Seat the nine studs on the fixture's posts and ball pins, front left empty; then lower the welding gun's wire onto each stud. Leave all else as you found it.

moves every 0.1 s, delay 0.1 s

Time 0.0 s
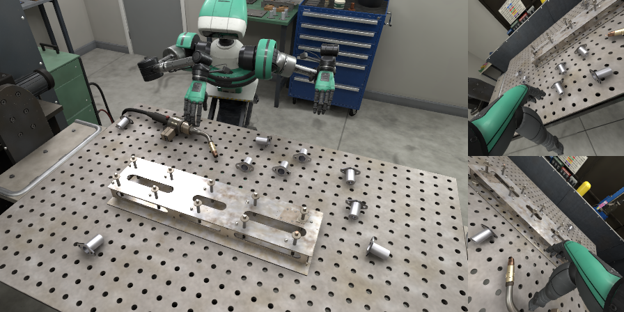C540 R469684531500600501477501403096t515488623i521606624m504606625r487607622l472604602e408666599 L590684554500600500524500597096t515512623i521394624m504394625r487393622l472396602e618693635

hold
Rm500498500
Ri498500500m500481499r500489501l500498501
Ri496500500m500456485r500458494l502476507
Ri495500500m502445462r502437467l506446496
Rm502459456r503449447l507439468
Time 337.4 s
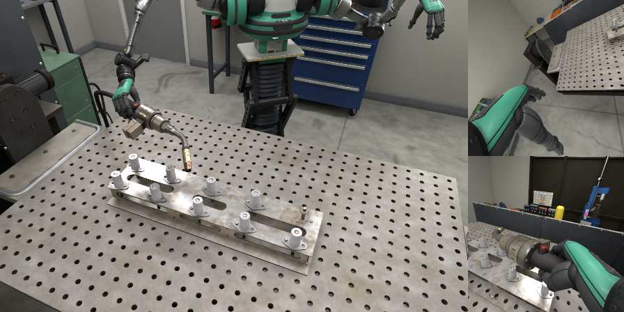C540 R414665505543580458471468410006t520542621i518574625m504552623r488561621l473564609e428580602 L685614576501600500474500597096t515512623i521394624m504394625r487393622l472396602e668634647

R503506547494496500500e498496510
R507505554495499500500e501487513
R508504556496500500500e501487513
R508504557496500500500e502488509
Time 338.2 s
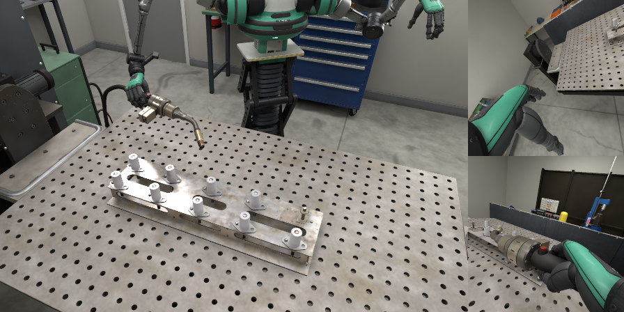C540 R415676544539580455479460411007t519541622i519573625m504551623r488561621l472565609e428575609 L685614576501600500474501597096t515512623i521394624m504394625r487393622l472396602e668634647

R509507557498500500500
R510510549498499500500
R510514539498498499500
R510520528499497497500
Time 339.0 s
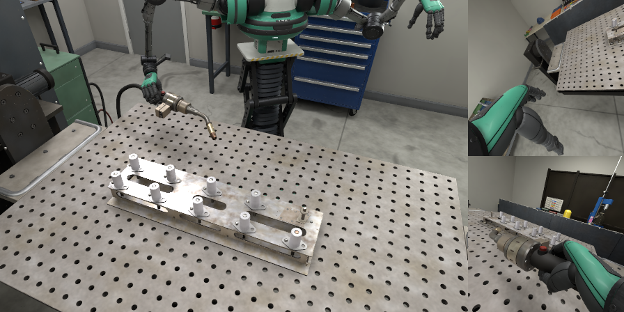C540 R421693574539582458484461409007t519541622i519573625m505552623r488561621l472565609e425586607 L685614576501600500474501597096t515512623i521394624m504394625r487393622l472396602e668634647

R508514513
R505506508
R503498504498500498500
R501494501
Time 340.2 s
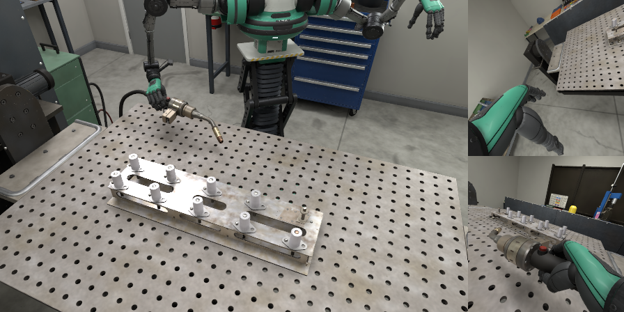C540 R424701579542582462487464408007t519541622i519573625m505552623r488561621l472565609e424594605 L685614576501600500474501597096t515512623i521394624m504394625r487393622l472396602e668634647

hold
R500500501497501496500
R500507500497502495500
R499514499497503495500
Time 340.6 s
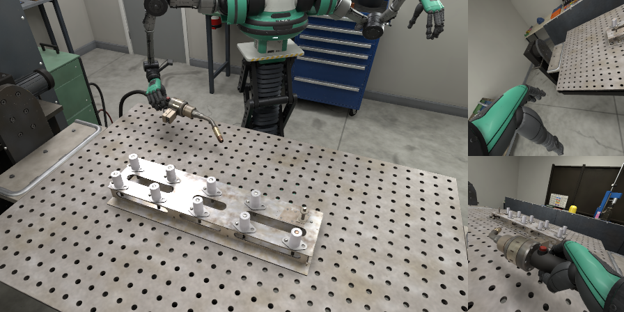C540 R424702579543582461486464408007t519541622i519573625m505552623r488561621l472565609e424595605 L685614576501600500474501597096t515512623i521394624m504394625r487393622l472396602e668634647

R498517499497504495500
R498519499497504494500
R499519499498504494500
R500516499498503495500
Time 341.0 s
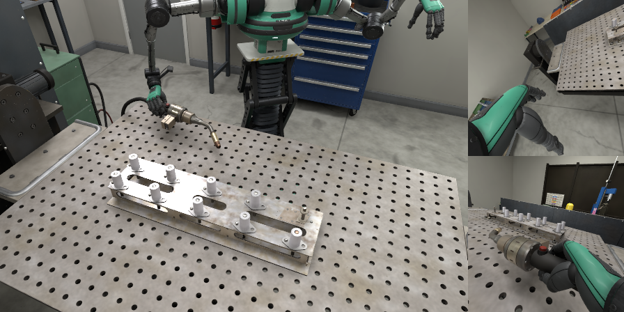C540 R423711578545579459480464409007t519541622i519573625m505552623r488561621l472565609e425606603 L685614576501600500474501597096t515512623i521394624m504394625r487393622l472396602e668634647

R500513501497503496500
R500509501
R501505501497501497500
R501503500
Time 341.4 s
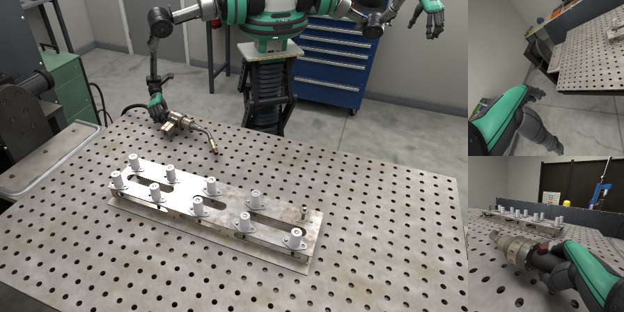C540 R423719578546578457476464410007t519541622i519573625m505552623r488561621l472565609e427616601 L685614576501600500474501597096t515512623i521394624m504394625r487393622l472396602e668634647

R501503501
R500501501
R501500501
hold
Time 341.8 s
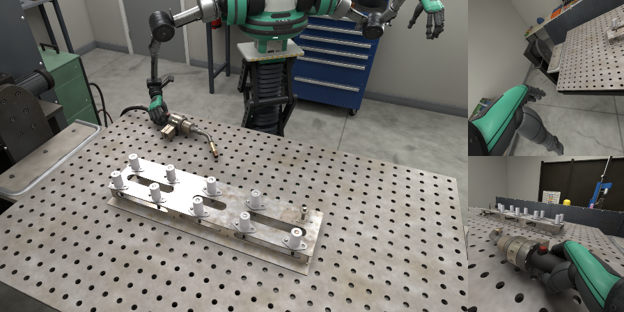C540 R423722577546578457476464410007t519541622i519573625m505552623r488561621l472565609e428619601 L685614576501600500474501597096t515512623i521394624m504394625r487393622l472396602e668634647

hold
hold
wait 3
R500494502
hold
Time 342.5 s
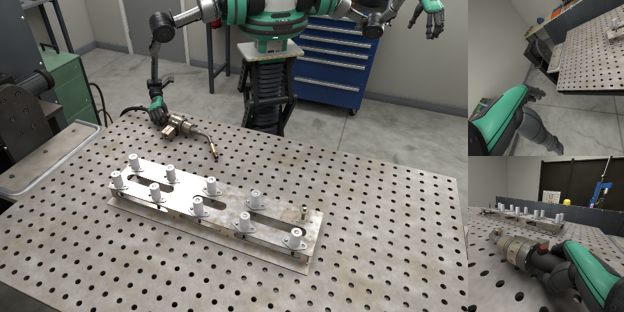C540 R423723577546578457476464410007t519541622i519573625m505552623r488561621l472565609e428620601 L685614576501600500474501597096t515512623i521394624m504394625r487393622l472396602e668634647

hold
hold
R502499500499500499500t501522489i501489498m500496498l500499500
Rt500508497i500496499m500499499l500499500
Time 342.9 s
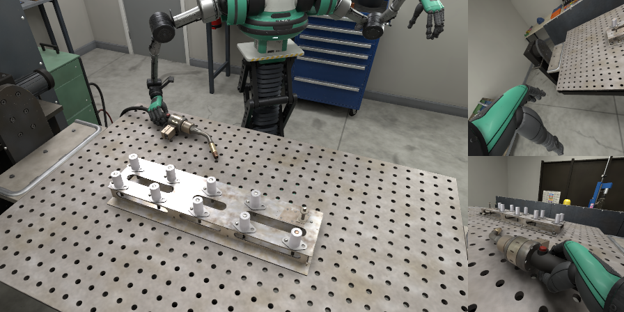C540 R423723578545578457476464410007t519541622i519573625m505552623r488561621l472565609e428620601 L685614576501600500474501597096t515512623i521394624m504394625r487393622l472396602e668634647

R501496500t500499500i500501500m500501500l500501500
Rt500499500m500501500r500502500l500502500
R501496501499500499500t501500499i500502500m500502500r500503500l500503500
Rt501501499i500502500m500502500r500503500l500504500
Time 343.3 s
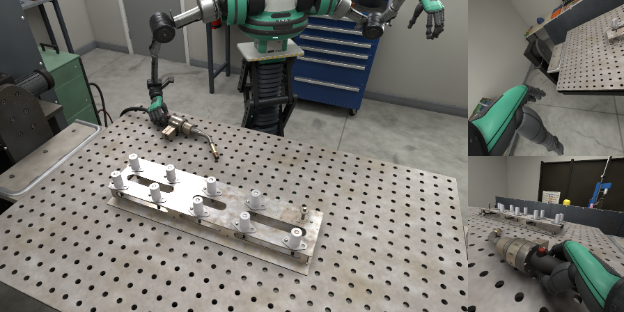C540 R423723577546578457476464410015t517535623i519576625m504554624r488563621l472566609e428621601 L685614576501600500474501597096t515512623i521394624m504394625r487393622l472396602e668634647

R501498502t501495500i500505500m500507500r500507500l501506500
Rt499484501i502513500m501521500r500512501l501511500
Rt498475501i503522500m501529500r500513501l500515500
Rt498476501i503528499m501531499r500514501l500517500
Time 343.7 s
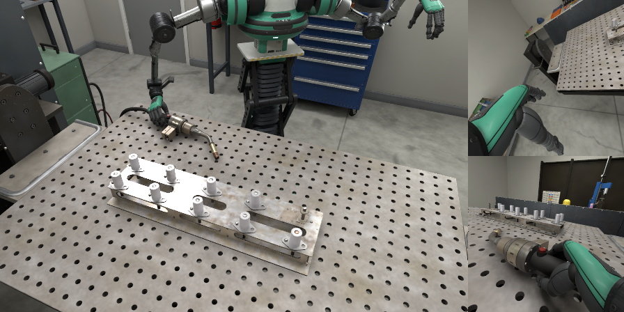C540 R423723578546578457476464410035t517525623i518581625m505569624r487572621l473575609e428621601 L685614576501600500474501597096t515512623i521394624m504394625r487393622l472396602e668634647

Rt499486501i504523498m500522499r500513500l500511500
Ri502511498m499507500
R500499500t499497500i500495501m499497502l500501500
R498494501t499497500i499490502m499493502r500502500
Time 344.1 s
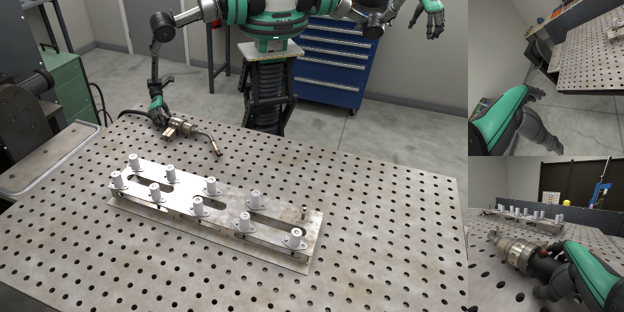C540 R423722578546577457476464410076t516508625i522605624m504592624r487587622l472589609e428620601 L686614576501600500474501597096t515512623i521394624m504394625r487393622l472396602e668634647

R497488503i499490501
R495480504i500493500
R495474505t500501500i500495500
R494472505t500501500i500496500
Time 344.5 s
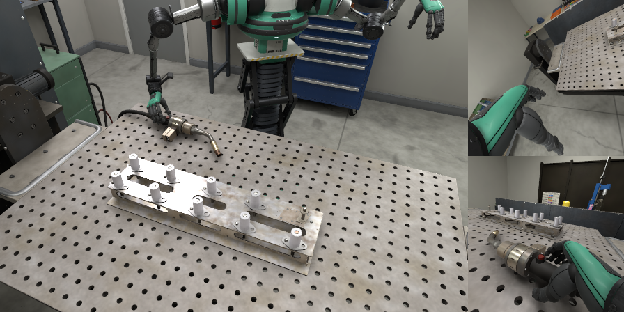C540 R421715579546578457476464410070t515506625i521593625m504587625r487588622l472590609e426613602 L685614576501600500474501597096t515512623i521394624m504394625r487393622l472396602e668634647

R495472505i500496500
R495471505i500496500
R495467504i500496500
R496459503i500498500
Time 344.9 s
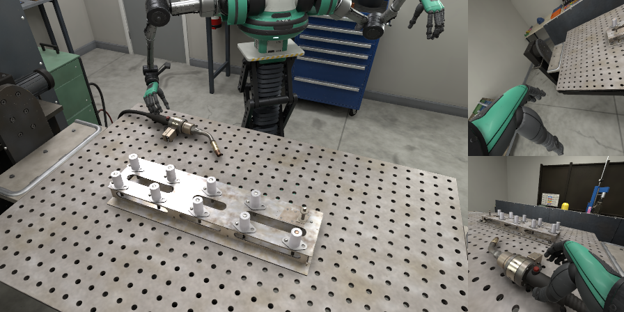C540 R420704581546578457476464410067t515506625i521589625m504587625r487588622l472590609e425604603 L685614576501600500474501597096t515512623i521394624m504394625r487393622l472396602e668634647

R498452502
R499454501e504456511
R500463501
R500479501
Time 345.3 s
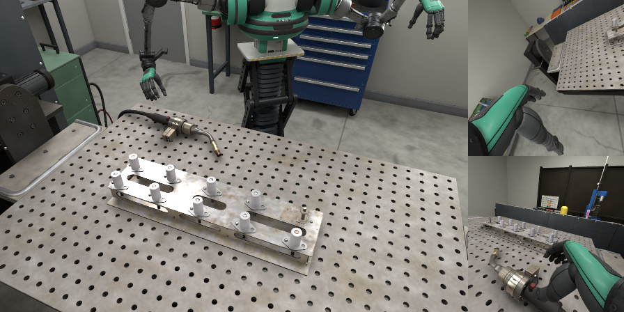C540 R419686582545578457476464410066t515506625i521588625m504587625r487588622l472590609e425586607 L686614576501600500474501597096t515512623i521394624m504394625r487393622l472396602e668634647

R500493500
hold
hold
hold
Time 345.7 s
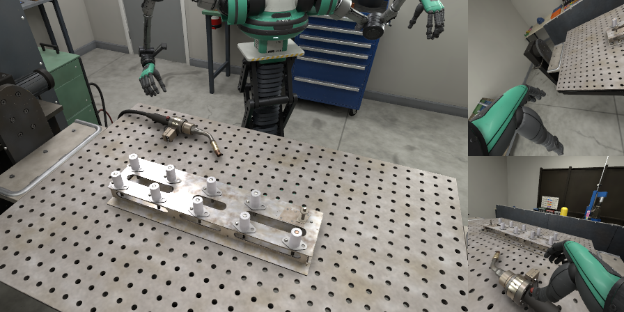C540 R419683582546578457476464410066t515506625i521588625m504587625r487588622l472590609e426581608 L685614576501600500474501597096t515512623i521394624m504394625r487393622l472396602e668634647

hold
R499500501
R498501501
hold
hold
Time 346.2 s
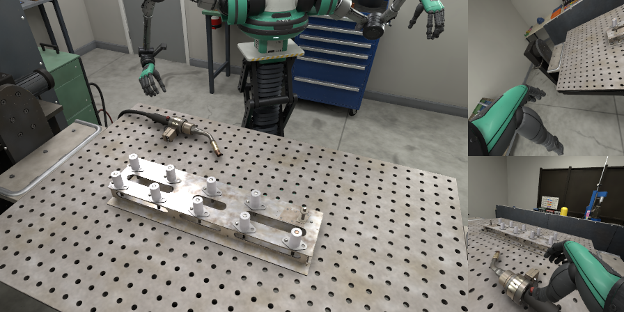C540 R419683582546577457476464410066t515506625i521588625m504587625r487588622l472590609e426582608 L686614576501600499474501597096t515512623i521394624m504394625r487393622l472396602e668634647

hold
hold
hold
hold
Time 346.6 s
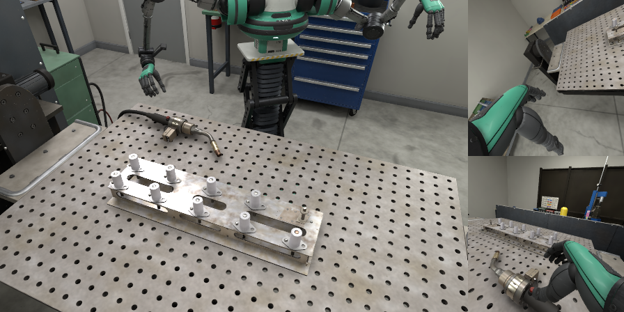C540 R418683582546577457476464410066t515506625i521588625m504587625r487588622l472590609e426582608 L685614576501600500474501597096t515512623i521394624m504394625r487393622l472396602e668634647

hold
hold
hold
hold
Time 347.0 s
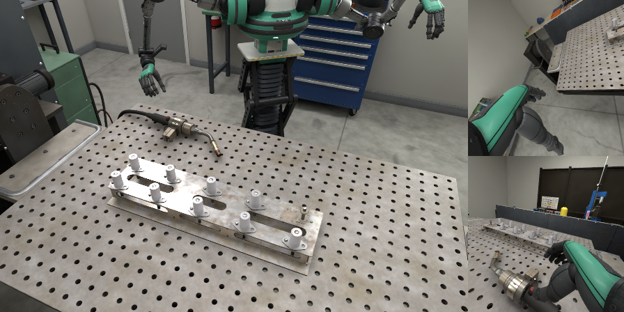C540 R418683582546577457476464410066t515506625i521588625m504587625r487588622l472590609e426582608 L685614576501600500474501597096t515512623i521394624m504394625r487393622l472396602e668634647

done
